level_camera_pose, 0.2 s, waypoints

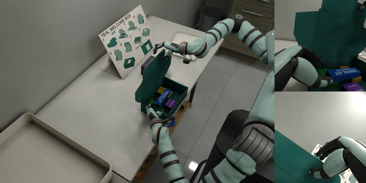R 101 734 919, -61 79 10, -67 -58 46, 31, tips 13 18 105, 18 61 106, 4 62 105. L 98 934 751, 42 46 79, 81 20 -55, 35, tips 14 -16 105, 17 -63 105, 3 -63 105. Base. Camera 1860, 0 73 68, 100 0 0
R525683480439579510433442546031t500500500i500500500m500500500 L524734438542546579581520445035t500500500i500500500m500500500 B500500500

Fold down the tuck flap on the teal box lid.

R525684480439579510433442546021t500505500i500494500m500494500 L524735438542546579581521445039t489505499i500499501
